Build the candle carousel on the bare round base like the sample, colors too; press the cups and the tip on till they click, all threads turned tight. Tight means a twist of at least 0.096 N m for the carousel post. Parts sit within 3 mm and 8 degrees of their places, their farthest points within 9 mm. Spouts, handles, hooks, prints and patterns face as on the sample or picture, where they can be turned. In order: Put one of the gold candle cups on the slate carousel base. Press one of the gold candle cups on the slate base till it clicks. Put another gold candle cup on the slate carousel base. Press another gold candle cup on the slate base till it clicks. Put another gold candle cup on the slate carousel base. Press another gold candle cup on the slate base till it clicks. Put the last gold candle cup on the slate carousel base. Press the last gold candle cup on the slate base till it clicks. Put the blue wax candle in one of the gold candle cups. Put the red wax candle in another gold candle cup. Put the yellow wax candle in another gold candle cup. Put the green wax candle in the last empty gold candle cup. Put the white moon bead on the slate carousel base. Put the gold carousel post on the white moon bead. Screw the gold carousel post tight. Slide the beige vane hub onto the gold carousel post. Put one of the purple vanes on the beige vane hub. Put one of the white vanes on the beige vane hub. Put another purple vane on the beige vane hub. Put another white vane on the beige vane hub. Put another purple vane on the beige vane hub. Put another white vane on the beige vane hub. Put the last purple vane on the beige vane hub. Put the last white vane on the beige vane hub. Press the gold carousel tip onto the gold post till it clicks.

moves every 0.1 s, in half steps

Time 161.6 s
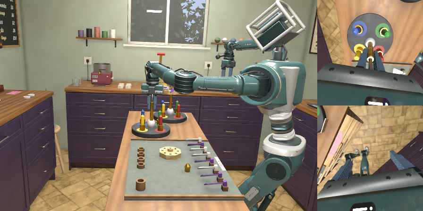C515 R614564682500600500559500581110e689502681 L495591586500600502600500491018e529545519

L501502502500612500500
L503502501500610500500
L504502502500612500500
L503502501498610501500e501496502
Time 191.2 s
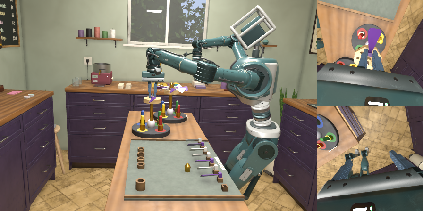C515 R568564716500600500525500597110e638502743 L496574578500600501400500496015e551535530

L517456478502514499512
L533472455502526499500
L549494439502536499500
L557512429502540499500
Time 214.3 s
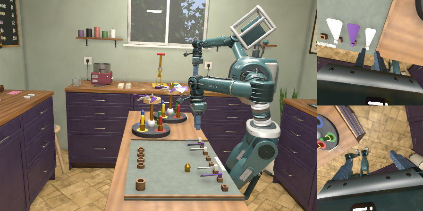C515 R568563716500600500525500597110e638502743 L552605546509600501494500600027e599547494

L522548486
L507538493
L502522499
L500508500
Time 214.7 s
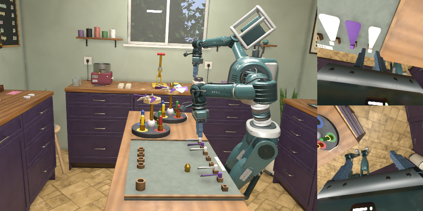C515 R568564716500600500525500597110e638502743 L553611545510600501494500600027e602547493

hold
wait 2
L500512500
L500524500499500503500
L502530499
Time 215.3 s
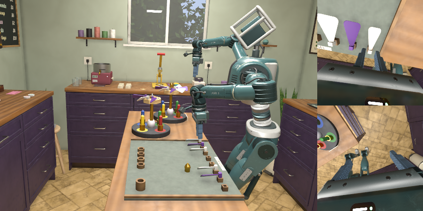C515 R568564716500600500525500597110e638502743 L553614545509600501494500600027e601547493

L502528499
L500518500
hold
hold
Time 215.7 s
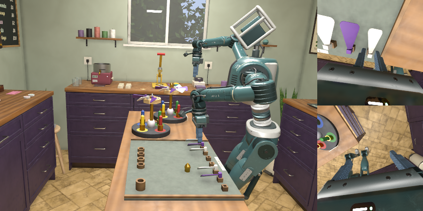C515 R568564716500600500525500597110e638502743 L553618545508600501494500600027e601547493

L500500500500500500473
hold
hold
hold
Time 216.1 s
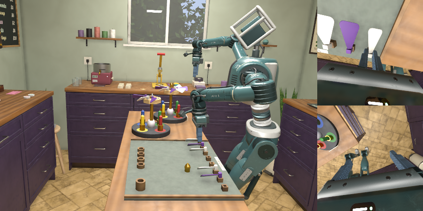C515 R568564716500600500525500597110e638502743 L554618545509600501494500600013e601547493

hold
hold
L500498500
L500484500
L498466501e511504498
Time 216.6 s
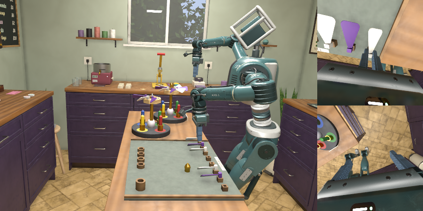C515 R568564716500600500525500597110e638502743 L553615545508600501494500600012e601547493

L495448503e506504498
L488434510500504500500
L472430520501510502500
L458432531501514502500
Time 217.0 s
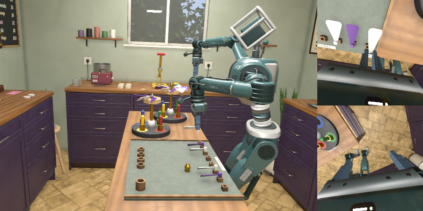C515 R568563716500600500525500597110e638502743 L550602548507600501499499600012e599547494

L444430542501520502500e425490524
Re500494500 L437430549501522502500e414480533
L431430553501524502500
L430430551502524503500
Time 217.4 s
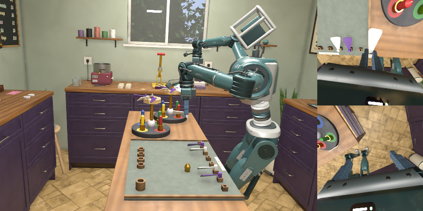C515 R568564716500600500525500597110e638502743 L536587558506600500515499599012e582544500

L431430553502524503500
L431432553502524503500
L435436550501522502500
L439442546501520502500
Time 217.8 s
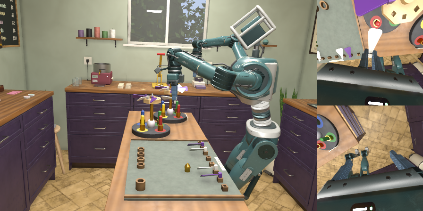C515 R568564716500600500525500597110e638501743 L523574567505600501530498595012e566538511

L452456537501516502500
L461472529502514503500
L453478534502518503500
L435478548502522503500e457478560
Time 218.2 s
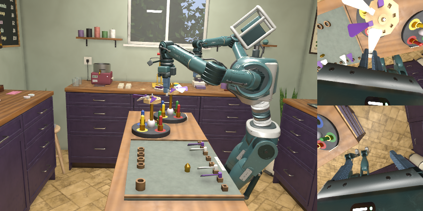C515 R568563716500600500525500597110e638501743 L513566575504600501542497591012e558535520

L421476559502526503500e450474579
L419476563502528503500e453478586
L424482560502528503500e460482587
L433490551502524503500
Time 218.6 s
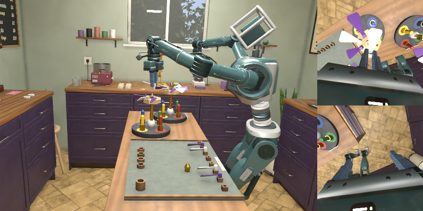C515 R568564716500600500525500597110e638502743 L495561589503600503561496579012e548530538

L448504537502518503500
L464518525501512502500
L481528512
L493530504500502500500
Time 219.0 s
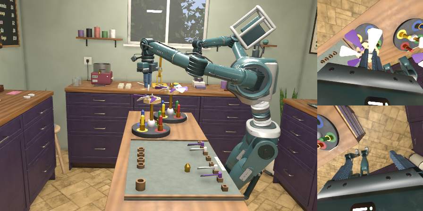C515 R568564716500600500525500597110e638501743 L489564593502600503567496574012e544531548

L499520498
hold
hold
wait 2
L500514500499496503500
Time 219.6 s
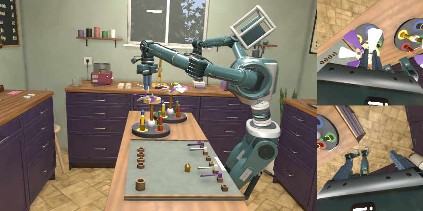C515 R568564716500600500525500597110e638502743 L489566593502600503567496574012e544532547

L500526500498492504500
L500534500499492503500
L500536500
L499536498
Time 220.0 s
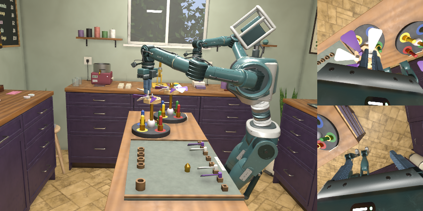C515 R568564716500600500525500597110e638502743 L489572593500600503563498577012e544535545

L499532498
L499532498
L499534498
L499528498
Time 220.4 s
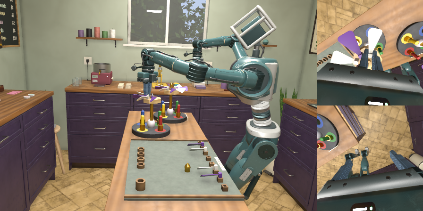C515 R568563716500600500525500597110e638501743 L488577593500600503563498577012e544537544

hold
L499518498
L499512498
L499506498
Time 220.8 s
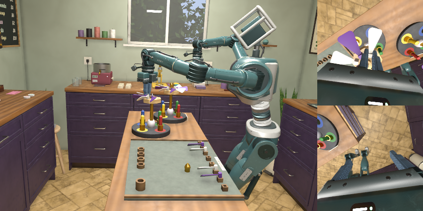C515 R568564716500600500525500597110e638502743 L488577593500600503563498577012e544537544

L499500498
Le501488502
hold
hold
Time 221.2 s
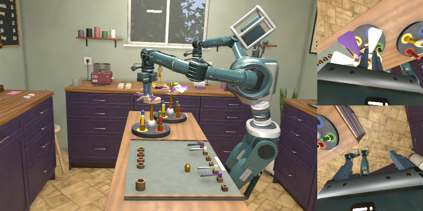C515 R568564716500600500525500597110e638502743 L488577593500600503563498577012e544536544

hold
L501500502500506500500
L503500501500510500500
hold
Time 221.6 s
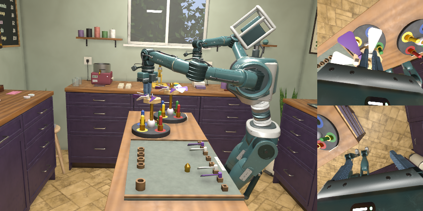C515 R568564716500600500525500597110e638501743 L489577593500600503567498575012e544536544

L500500500499502498510
L500500500497500499503
L500498500
L500484500
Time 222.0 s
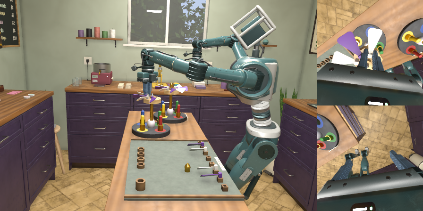C515 R568564716500600500525500597110e638501743 L489576593501600502567498575015e544536544

L502470499
L509458492500496500500
L522456482500492500512
L543472459499486498500
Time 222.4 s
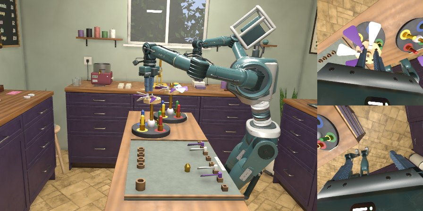C515 R568564716500600500525500597110e638501743 L491569591500600502565498576021e545533543

L562492440499478498500
L573512428498474497500
L575522427498474497500
L575532427498474497500
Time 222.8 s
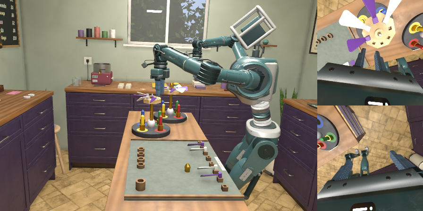C515 R568564716500600500525500597110e638502743 L507571576501600500549499587027e554536525

L574538430498474497500e561516421
L572546431500476496500
L569548433500476496500
L569550433498476497500
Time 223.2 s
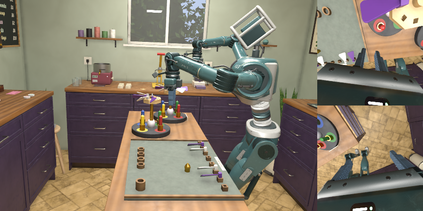C515 R568564716500600500525500597110e638502743 L520579563503600500534499594027e568540509

L570550435498476497500
L570548435500476496500
L569548433500476496500
L569550433498476497500
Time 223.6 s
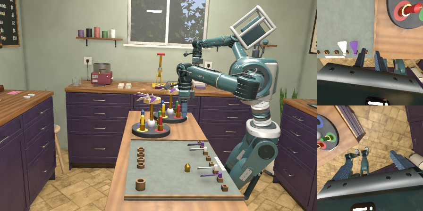C515 R568564716500600500525500597110e638502743 L535590549505600500517499599027e586545498

L567550434498478497500
L567550437500478496500
L564552441500478496500
L552554451498482497500
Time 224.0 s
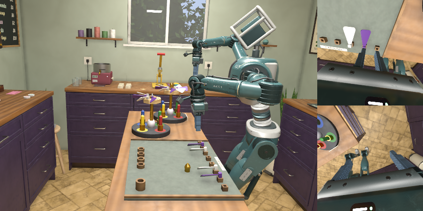C515 R568564716500600500525500597110e638502743 L551602535508600501498499600027e606547492

Re501500502 L538554462499488498500e553506495
L521548480499494498500
L507536493500498500500
L500520500
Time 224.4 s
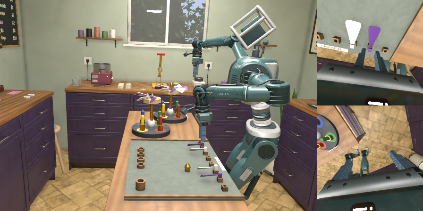C515 R568564716500600500525500597110e638502743 L554611531509600501494500600027e613548492

hold
hold
L500500500
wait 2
L502512499
L502524499
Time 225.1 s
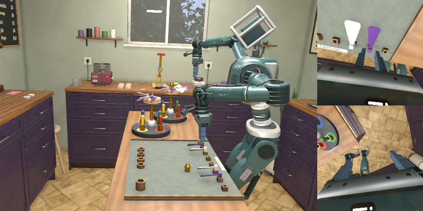C515 R568564716500600500525500597110e637502743 L554612531509600501494500600027e613548492

L499530498
L500528500500500500473
L500518500
hold
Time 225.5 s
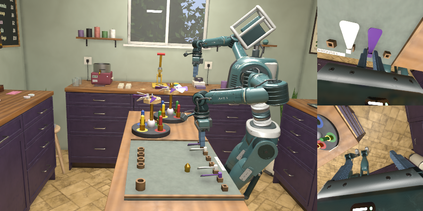C515 R568564716500600500525500597110e637502743 L554618531509600501494500600017e612547492

hold
L500498500
L500484500
L500466500
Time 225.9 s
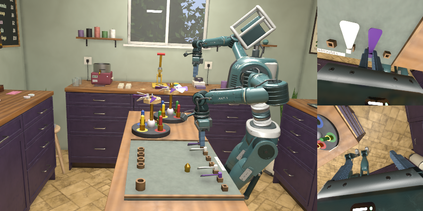C515 R568564716500600500525500597110e638502743 L554617531509600501494500600012e612547492

L496448505500502500500
L489438512500508500500
L474434526501518502500
L460436542501528502500
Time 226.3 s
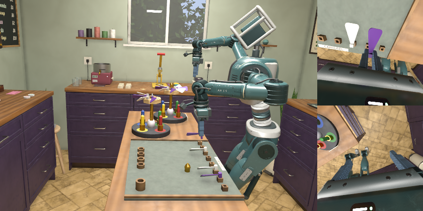C515 R568564716500600500525500597110e637502743 L552604534508600500501499600012e610547492

L450438555501538502500
L442440565501544502500
L439442569501546502500
L437442568501546502500
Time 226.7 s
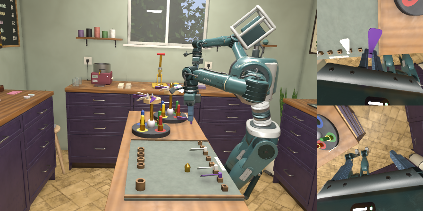C515 R568564716500600500525500597110e637502743 L540591546507600499531499595012e591546496

L438442567504546502500
L439442569504548502500e417474548
L439444569502548503500e421470552
L438446567501546502500e424468560
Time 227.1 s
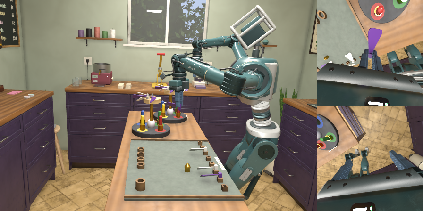C515 R568564716500600500525500597110e637502743 L529580559505600499558498581012e572541506

L438452567503546501500
L438456567503546501500
L439460569504546502500
L439464569504546502500
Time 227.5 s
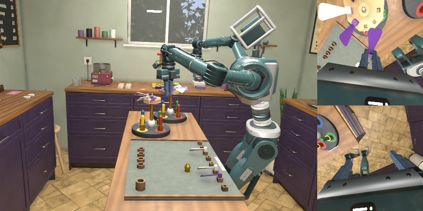C515 R568564716500600500525500597110e638502743 L516570573504600499582497557012e558536520

L439468569504546502500e456468573
L438470567503546501500e462460578
L442474562503544501500e466468578
L451482557503540501500
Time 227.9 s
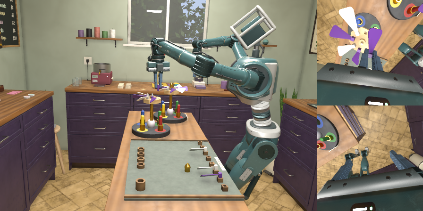C515 R568564716500600500525500597110e638502743 L501562589504600500597496522012e549529537

L461500543501532502500
L471514530501522502500
L484526515501510502500
L494528506
